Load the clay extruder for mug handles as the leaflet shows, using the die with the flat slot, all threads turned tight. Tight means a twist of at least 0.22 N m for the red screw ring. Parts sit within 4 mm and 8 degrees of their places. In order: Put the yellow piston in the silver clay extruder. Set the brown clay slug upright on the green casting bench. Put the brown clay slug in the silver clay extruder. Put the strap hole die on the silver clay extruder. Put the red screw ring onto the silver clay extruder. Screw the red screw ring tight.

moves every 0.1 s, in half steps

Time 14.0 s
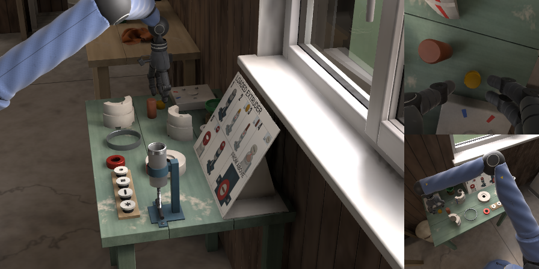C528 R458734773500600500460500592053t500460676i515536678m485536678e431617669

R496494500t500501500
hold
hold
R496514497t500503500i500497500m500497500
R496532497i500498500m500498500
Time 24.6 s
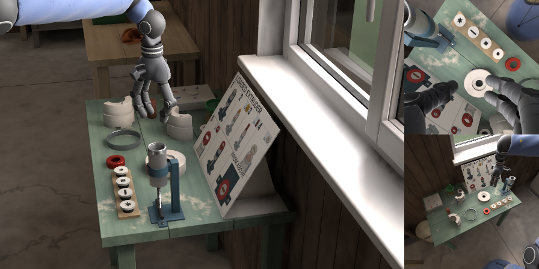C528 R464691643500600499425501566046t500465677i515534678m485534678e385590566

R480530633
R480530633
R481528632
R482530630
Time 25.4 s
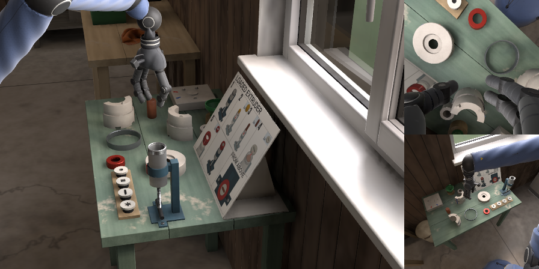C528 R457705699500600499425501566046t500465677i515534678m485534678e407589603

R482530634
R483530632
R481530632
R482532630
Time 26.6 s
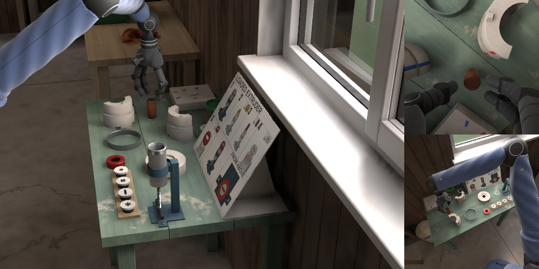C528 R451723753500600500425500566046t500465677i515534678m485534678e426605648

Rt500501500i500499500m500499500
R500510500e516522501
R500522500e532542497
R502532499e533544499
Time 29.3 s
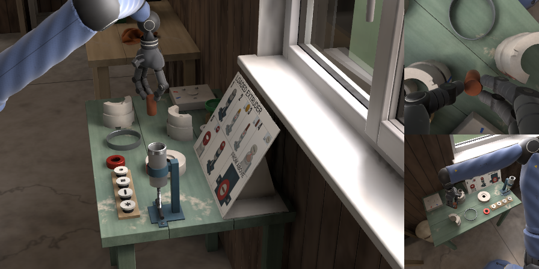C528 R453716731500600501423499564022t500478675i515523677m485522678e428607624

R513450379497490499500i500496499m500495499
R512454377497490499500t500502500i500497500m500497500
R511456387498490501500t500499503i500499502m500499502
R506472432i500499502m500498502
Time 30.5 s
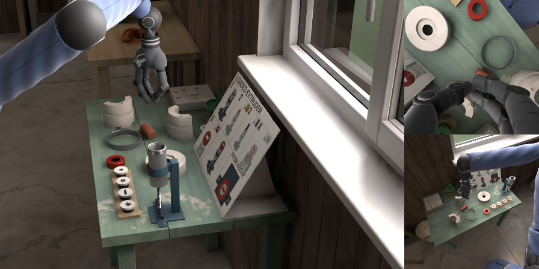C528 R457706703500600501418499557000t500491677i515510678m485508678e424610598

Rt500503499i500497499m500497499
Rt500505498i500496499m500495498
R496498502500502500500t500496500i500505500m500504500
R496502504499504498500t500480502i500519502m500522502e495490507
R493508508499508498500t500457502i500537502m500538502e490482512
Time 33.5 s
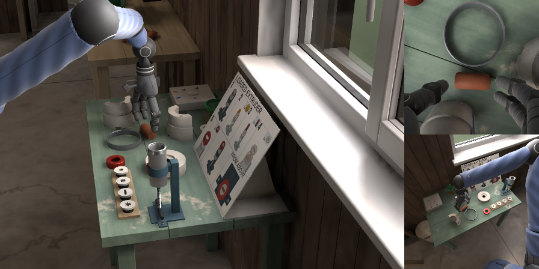C528 R450735715500600499450500587081t500448676i515551678m485552678e430612613

R498528501
R498526501i500501500
R496522500
R496514500
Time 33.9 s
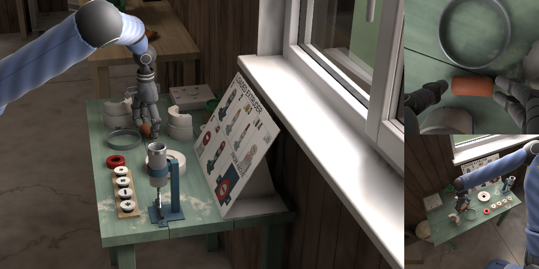C528 R450741715500600499450500587081t500447676i515551678m485551678e432615615

R497506499
R498502501
hold
hold
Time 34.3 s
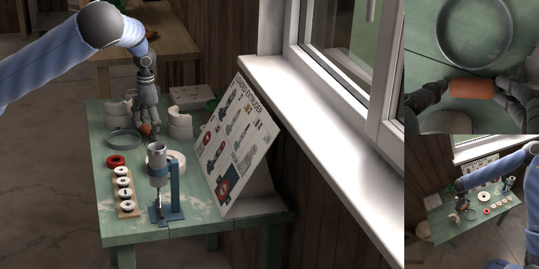C528 R450742716500600500450500587081t500447676i515551678m485551678e432615615

hold
Rt500505500i500495500m500495500
R497496499
Rt500505500i500495500m500495500
Rt500505500i500495500m500495500
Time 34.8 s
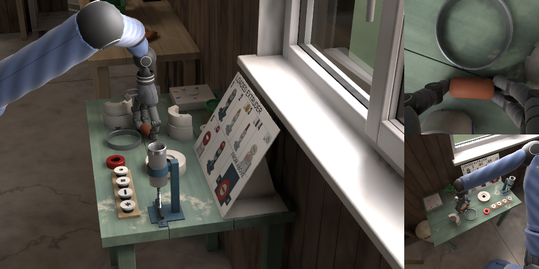C528 R450742716500600500450500587071t500452676i515546678m485546678e432615615

Rt500505500i500495500m500495500
Rt500505500i500495500m500495500
Rt500502500i500499500m500498500
Rt500506499i500496499m500496499
Rt500510499i500493499m500493499
hold
R497496499t500511499i500492499m500492499
Rm500491499
Ri500491499
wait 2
R497490499
R497480499502500499500
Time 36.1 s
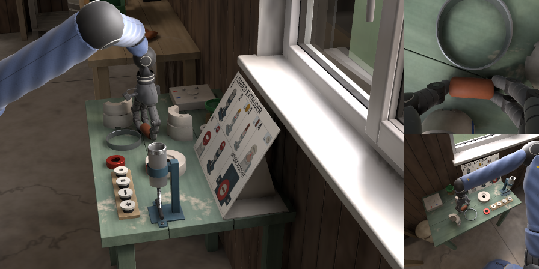C528 R450742715500600500450500587067t500455677i515544678m485544678e432615615

R497466499
R497456499
R496442502e489486492
R497432504
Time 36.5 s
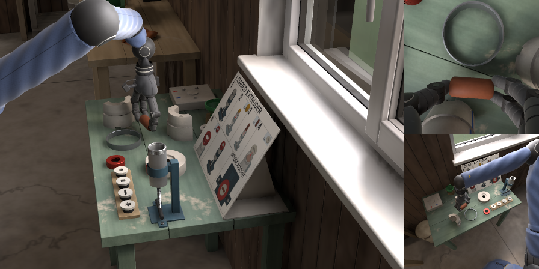C528 R450732716500600501450500587067t500454677i515544678m485544678e430612612

R498428505500496500500
R499430512500494500500
R498442523498490501500
R498454537497484499500
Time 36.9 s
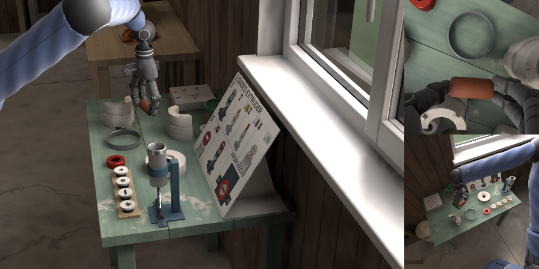C528 R450719719500600500445500584067t500454677i515544678m485544678e425606613

R500468554499476498500
R501480564500470500500
R502490571500468500500
R503494577502466499500e511506571
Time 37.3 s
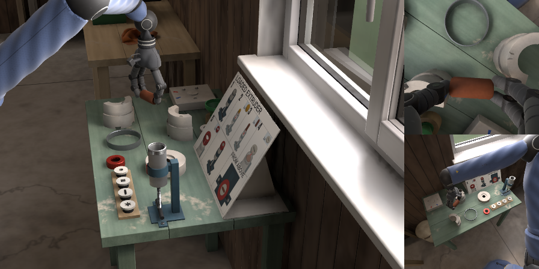C528 R451716733500600499429500570067t500454677i515544678m485544678e423600627

R499496579502464499500e521522568
R500498576502464499500e515520571
R501502573502466499500e516524568
R501506569502468499500e517526565
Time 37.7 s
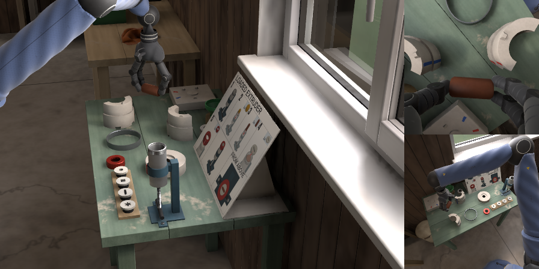C528 R452717749500600500413500550067t500454677i515544678m485544678e425603642

R501520555500474500500e514524555
R499530543502480499500e513524547
R498546528502488499500e530546528
R497556517502492499500e539558516
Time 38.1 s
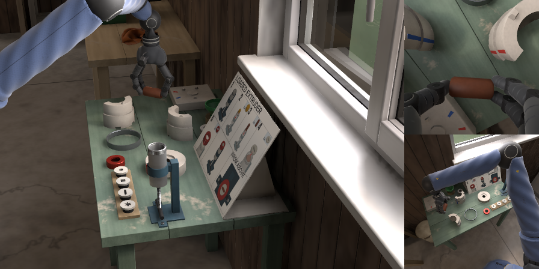C528 R452725757500600500407500538067t500454677i515544678m485544678e429609652

R499564507
R499562503
R496554500
R496542500
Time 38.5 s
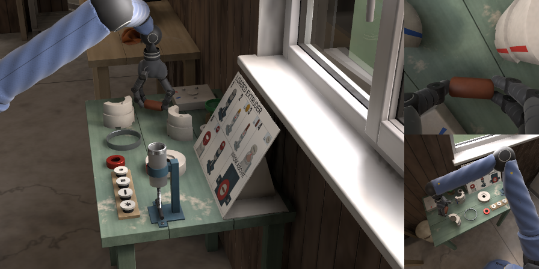C528 R452738758500600500407500537067t500454677i515544678m485544678e434617654

R497526499
R499512498
R497504499
R497504499
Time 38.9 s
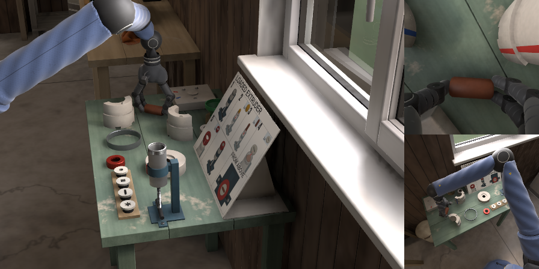C528 R452742758500600500407500537067t500454677i515544678m485544678e435619654

hold
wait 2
Rt500505499i500496499m500496499
Rt500501500i500499500m500499500
R497492499t500498500i500502500m500502500
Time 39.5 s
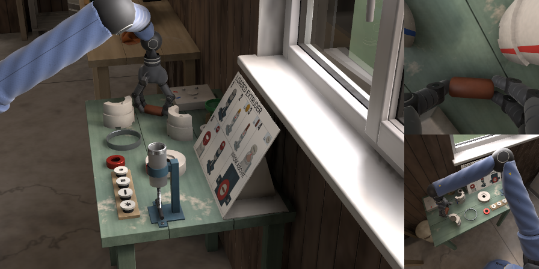C528 R452742758500600500407500537069t500454677i515545678m485545678e435619654

R497488499t500497500i500503500m500503500
R497480499t500496500i500504500m500504500
R496472502t500495500i500505500m500505500
R496466502t500497500i500503500
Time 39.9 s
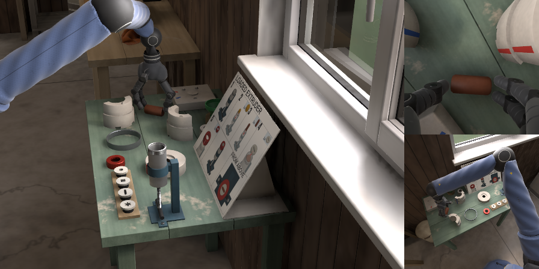C528 R452738758500600500407500537078t500449677i515549678m485549678e434617654

R497462499i500502500m500502500
R499464498e497496499
R497470499
R498478501
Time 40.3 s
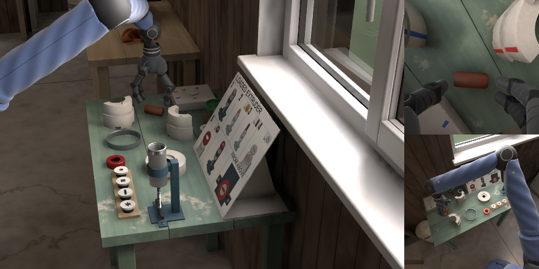C528 R452733758500600500407500537079t500448677i515550678m485550678e433615653

R498484501
R497490499
hold
hold
hold
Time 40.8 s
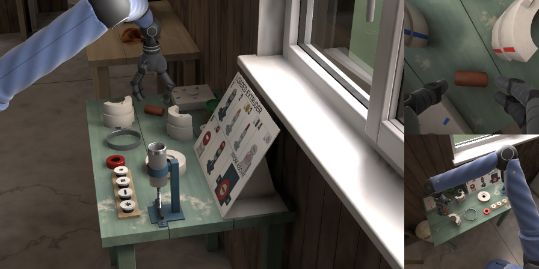C528 R452731758500600500407500537079t500448677i515550678m485550678e432614653

R498496501500494500500t500508500i500492500m500492500
R498496501502486499500t500512500i500488500m500488500
R499494498504476498500t500512500i500488500m500488500
R498494496507466496500t500501500i500499500m500499500
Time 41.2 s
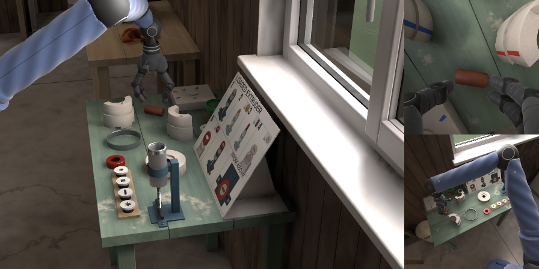C528 R453730758501600502403500525058t500459677i515539678m485539678e432613652

R501492497511454499500t500505499i500496499m500496499
R501492497513444500500t500501500i500499500m500499500
R503492496516438501500t500506499i500496499m500495499e512512456
R501492497516434501500t500508498i500494499m500494499e512514458
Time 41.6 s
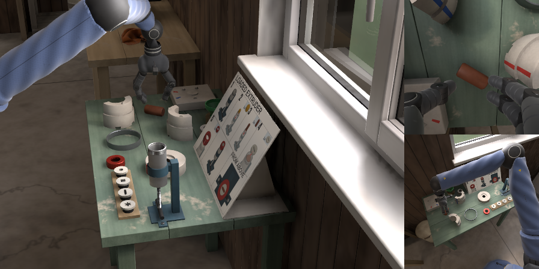C528 R453730758499599510401500490054t500461676i515538678m485538678e433613644

R501490497515432504500t500501500i500499500m500499500e512514465
R503490496514432506500t500503500i500497500m500497500e509512473
R504492498513434507500t500498501i500500501m500500501e508512485
R504492498513434509500t500502500i500499500m500498500
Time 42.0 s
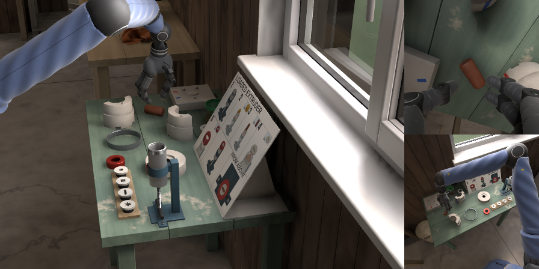C528 R454728758486598517421500439047t500465676i515535678m485535678e434615638

R504492498512436510500t500498501i500500501m500500501
R504492498510440511500
R503492501507448510500m500501500
R501494502506458508500
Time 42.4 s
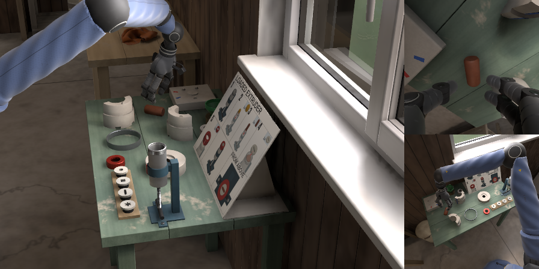C528 R455727757473595515448500414049t500464677i515535678m485535678e433613642

R500494500503470505500
R499494498502482504500
R500496500501492502500
R497498499
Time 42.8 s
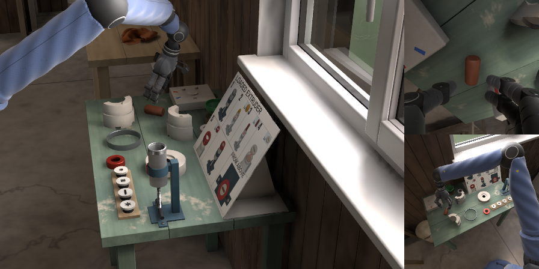C528 R455727757468594513462500407049t500464677i515535678m485535678e431612646

hold
hold
R497500499t500501500i500499500
R497504499m500499500
R497512499
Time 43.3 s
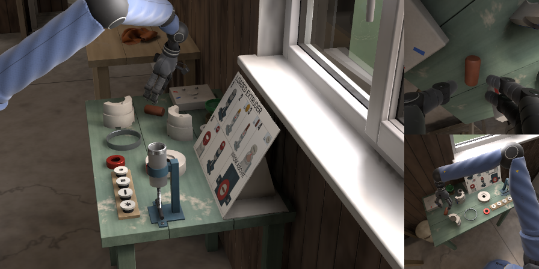C528 R455728757468594513462500407048t500464677i515535678m485535678e432612646

R498518501
R498526501
R497530499
R497534499
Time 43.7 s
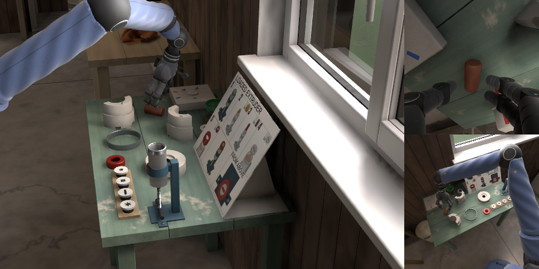C528 R455734757468594512462499407047t500464677i515534678m485534678e433615647

R497534499
R498528501
R497522499e514524502
R497514499
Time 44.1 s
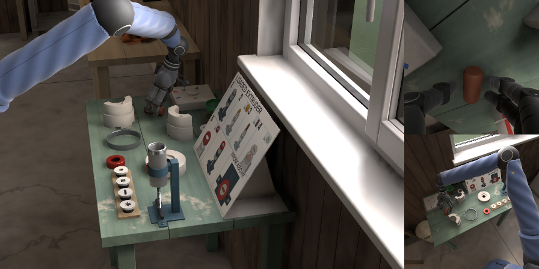C528 R455740758468594512462499407047t500464677i515534678m485534678e435618648

R497508499
hold
hold
hold
R499498498t500505500i500495500m500495500
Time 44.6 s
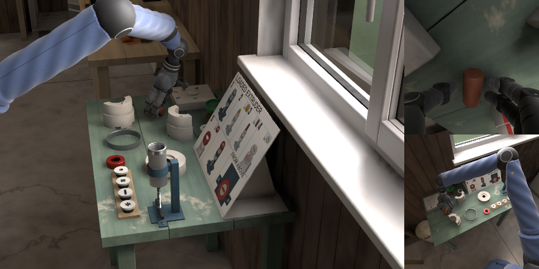C528 R455742758468594513462500407047t500464677i515534678m485534678e436619648

hold
Rt500505500i500495500m500495500
Rt500505500i500495500m500495500
Rt500505500i500495500m500495500
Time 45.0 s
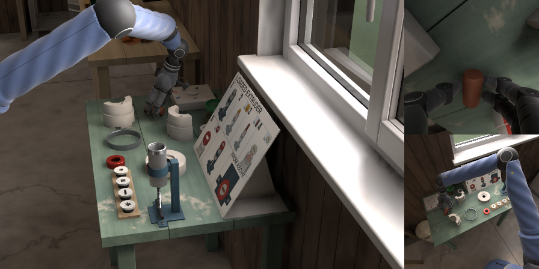C528 R455742757468594513462500407037t500470677i515529678m485530678e436619647

Rt500505500i500495500m500495500
Rt500501500i500500499m500495500
Rt500503499i500497499m500499500
Rt500508497i500494498m500496498
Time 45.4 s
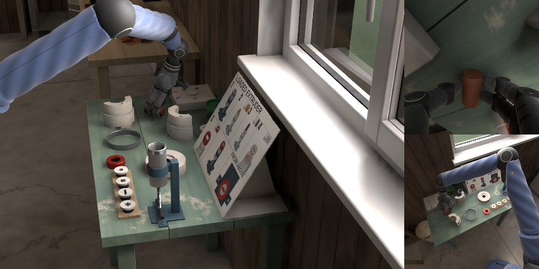C528 R455742757468594513462500407032t500472677i515527678m485526678e436619647

Rt500512496i500490498m500493498
Rt500513496i500490497m500491497
hold
hold
R497486499502500499500
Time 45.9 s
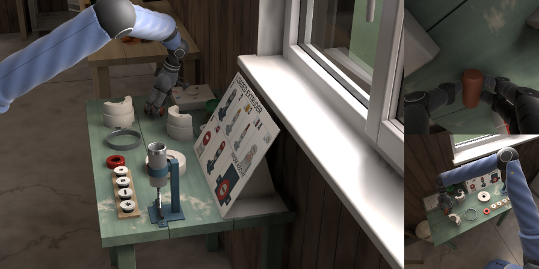C528 R455742757468594513462500407029t500474676i515526678m485526678e436619648

R497476499
R497458499
R496444500
R496428497499500498500
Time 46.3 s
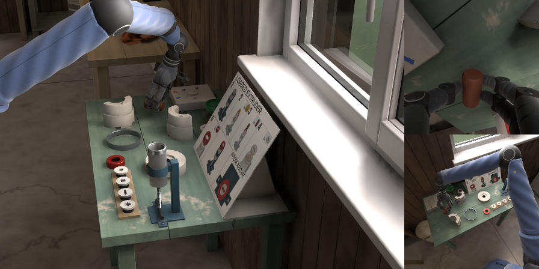C528 R455735757468594513462500407029t500474676i515526678m485526678e434616646

R498418492
R497412481497496495500
R498414470496494493500e477466485
R499422453496492488500e486478471
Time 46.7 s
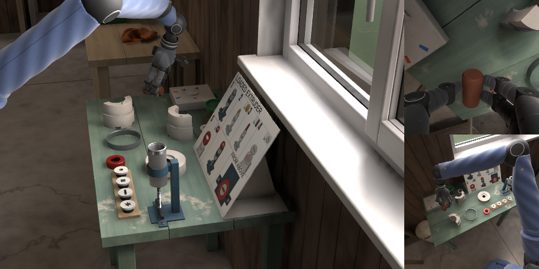C528 R455718754472595512464501407029t500474676i515526678m485526678e428607642

R501432439496488487500e490484462
R500436428495486485500e478472462
R500438424492484484500e466458463
R500440420493484481500
